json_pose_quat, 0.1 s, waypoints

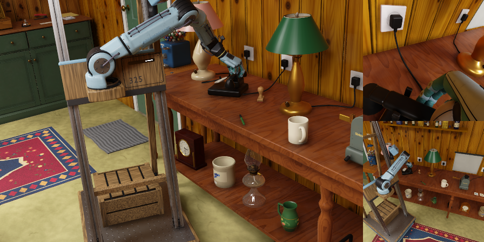R -23 664 868, -23 21 -95, 68 73 0, 24, tips 13 26 124, 22 64 126, 4 65 125, -11 43 56, -22 42 51. Camera 2133 -206 1576, -90 23 -38, 28 96 -8
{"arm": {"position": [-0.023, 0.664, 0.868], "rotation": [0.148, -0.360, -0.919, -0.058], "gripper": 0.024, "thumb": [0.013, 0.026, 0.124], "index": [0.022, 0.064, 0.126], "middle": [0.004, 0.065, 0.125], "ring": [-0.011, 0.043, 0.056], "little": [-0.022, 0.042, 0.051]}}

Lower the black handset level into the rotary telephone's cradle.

{"arm": {"position": [-0.023, 0.664, 0.867], "rotation": [0.148, -0.361, -0.919, -0.058], "gripper": 0.012, "thumb": [0.013, 0.025, 0.124], "index": [0.021, 0.065, 0.126], "little": [-0.021, 0.041, 0.052]}}
